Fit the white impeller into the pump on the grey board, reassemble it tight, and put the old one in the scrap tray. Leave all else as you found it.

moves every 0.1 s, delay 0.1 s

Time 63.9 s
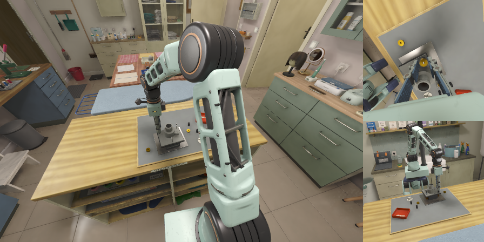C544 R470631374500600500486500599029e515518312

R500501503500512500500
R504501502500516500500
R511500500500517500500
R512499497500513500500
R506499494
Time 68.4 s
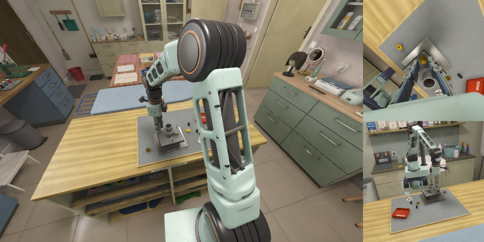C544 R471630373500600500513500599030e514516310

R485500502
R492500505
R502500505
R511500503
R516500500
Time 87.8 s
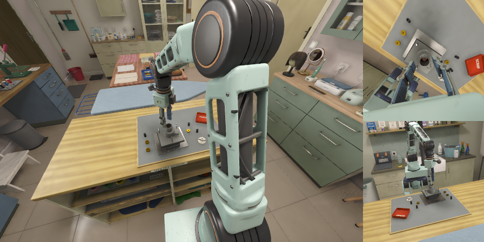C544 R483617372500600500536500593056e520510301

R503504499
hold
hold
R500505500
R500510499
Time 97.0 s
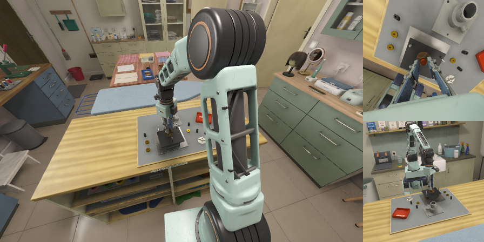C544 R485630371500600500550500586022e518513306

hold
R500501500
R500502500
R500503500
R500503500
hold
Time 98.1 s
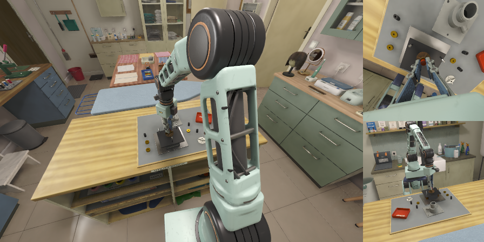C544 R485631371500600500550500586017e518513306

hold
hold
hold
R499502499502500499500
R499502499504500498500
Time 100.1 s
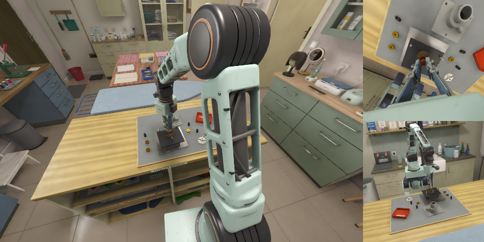C544 R485627371501600500550500586016e518512304

hold
hold
R498497502
R495494505
R489493513
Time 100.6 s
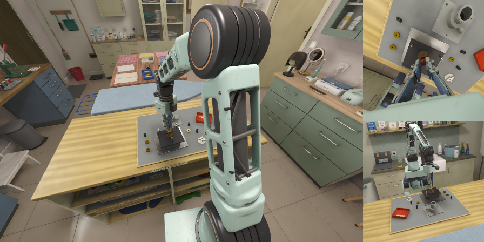C544 R484625372500600500551500586016e518512305

R482495521
R474498528
R469503533501501500500
R468511534
R470520532
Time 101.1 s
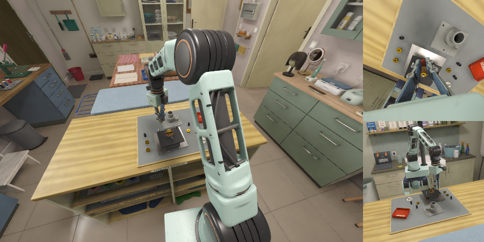C544 R471625386501600499551500586016e512520314

R476531527501501501500
R482539520
R490541512
R495538505
R498531501
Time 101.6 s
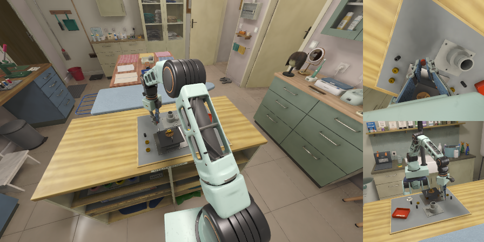C544 R461643397500600500552500585016e503536328

R500523500
R501516500500501500500
R501511500
R500506500
R500503500
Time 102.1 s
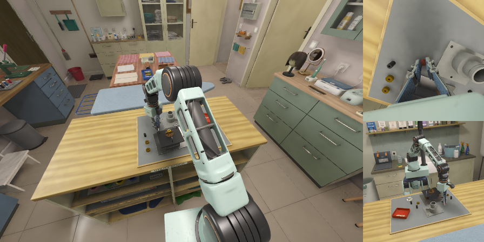C544 R461653397500600500553500585016e501541331

hold
R500501500
hold
hold
R500501500500500500512
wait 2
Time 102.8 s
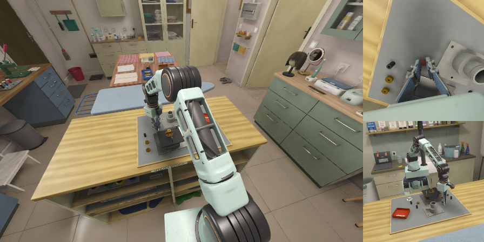C544 R461654397500600500553500585026e501542331

hold
hold
hold
R500497500
R500491500
R500481500
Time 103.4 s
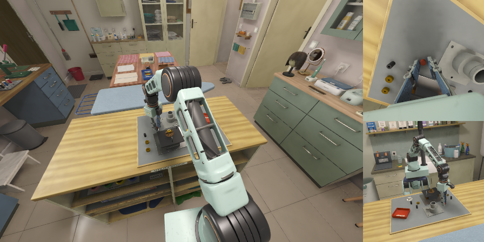C544 R461653397500600500553500585028e501542331

R501472500
R503463497
R505458494500499500500
R512458486
R519461479500500500504
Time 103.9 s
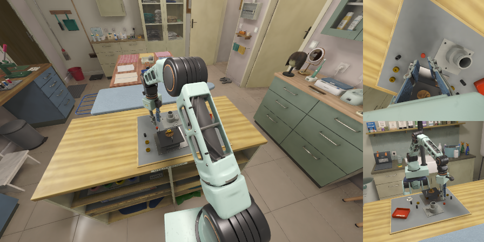C544 R463635395500600501552500585028e506530323

R526470472
R530480468
R530489467
R529495469499499499500
R524501474
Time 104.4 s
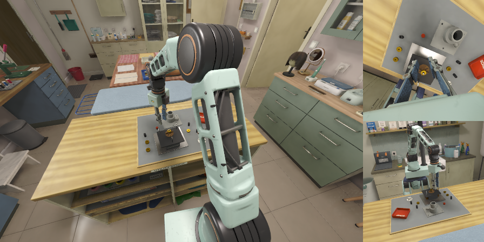C544 R478623379500600501552499585032e516514307

R518505480
R511507488
R505507495
hold
hold
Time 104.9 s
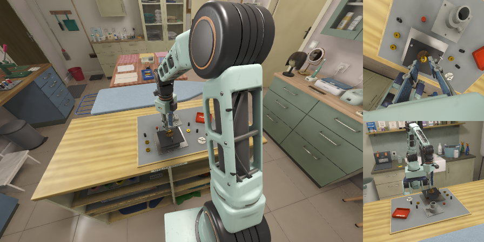C544 R485625371500600500552500586032e519511303

R500500500
hold
R500501500
R500504500
R500508500
R500512500
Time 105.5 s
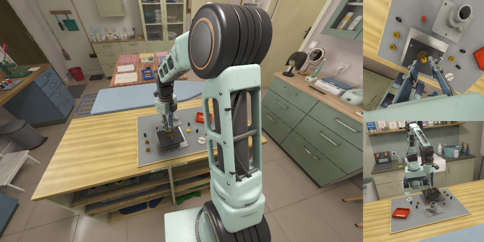C544 R485626371500600500552500586032e519512304

R500515500
R500513500
R500508500
R500504500
hold
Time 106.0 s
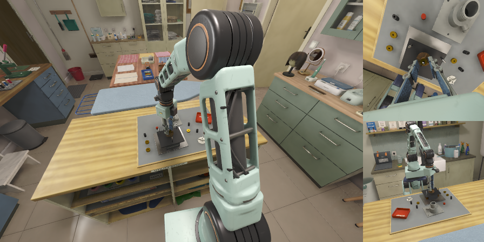C544 R485632371500600500552500586032e518513306

hold
R500499500500500500484
hold
hold
hold
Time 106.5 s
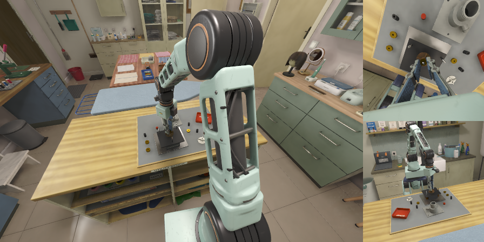C544 R485632371500600500552500586021e518513307

hold
R500500500500500500494
hold
hold
R500496500
R500490500
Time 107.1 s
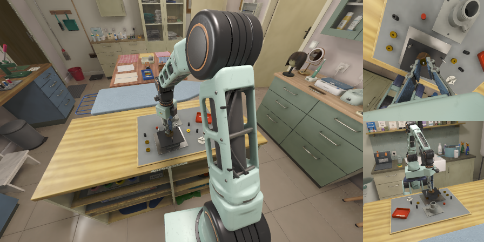C544 R485632371500600500552500586020e518513307

R500485500
R498483501
R491485505
R482489511
R471494517499499500500
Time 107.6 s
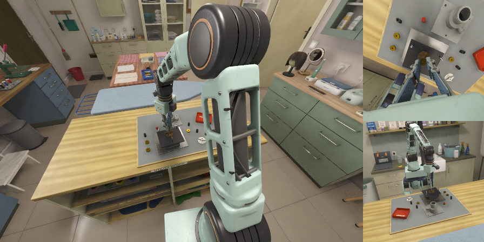C544 R483625372500600500552500586020e518512304

R463497521
R458502524
R457506525501499501500
R457514525
R461522523501499501500
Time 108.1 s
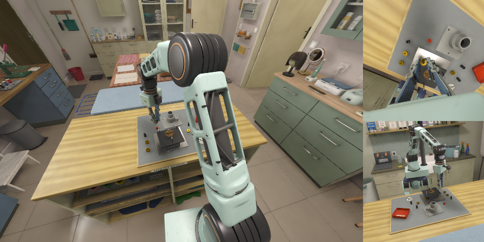C544 R461625385501600499550500586020e505526319

R468532518
R476540514501499501500
R487541508
R495537504501499500500
R499528501
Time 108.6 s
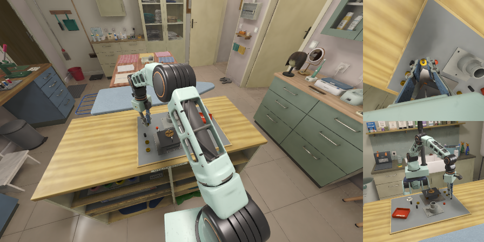C544 R448642392500600499549501587020e497540327

R500522500
R500515500
R500510500
R500505500
R500503500
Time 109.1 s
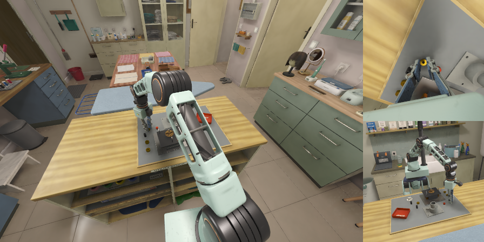C544 R447653393500600500548500588020e495545330

hold
hold
R500501500500500500512
hold
hold
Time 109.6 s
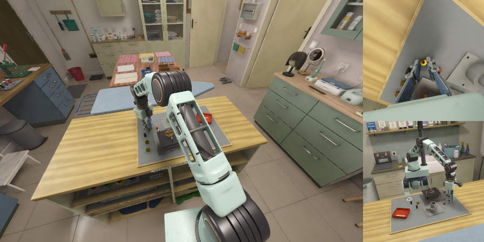C544 R447654393500600500548500588028e495545330

hold
hold
hold
R500496501
R500489500
R500479500
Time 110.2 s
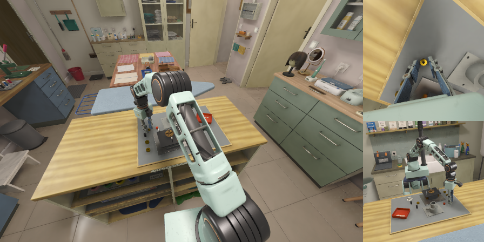C544 R447652393500600500548500588032e495544329

R501470499
R505461498500499501500
R510455494500498500500
R520457489500498500500
R528464484499498500508
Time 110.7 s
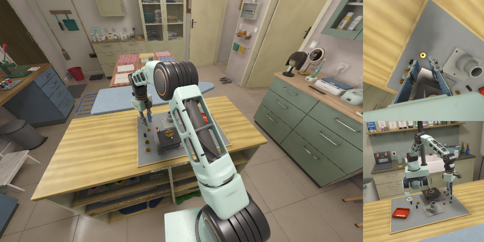C544 R450635391500600500547500588032e499535325

R535474480499498500500
R538483478500498499500
R535491479500498499500
R531496482
R529500483499499500500
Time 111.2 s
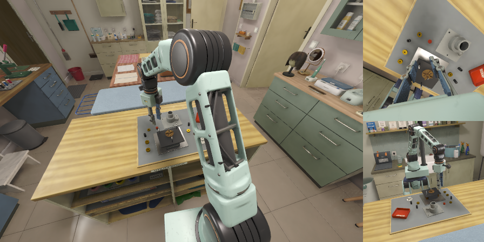C544 R469622380500600501543499590040e513517311

R529501483499499500500
R528503484
R524505487499499499500
R516507491
R507506495500499500500
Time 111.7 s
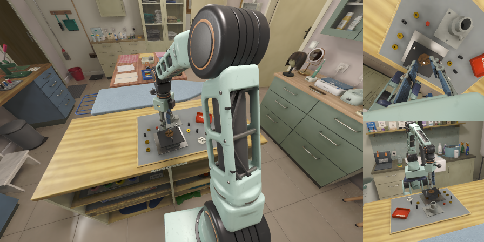C544 R484624372500600500542500591040e520512304

R503504498
hold
hold
hold
R500503500500499499500
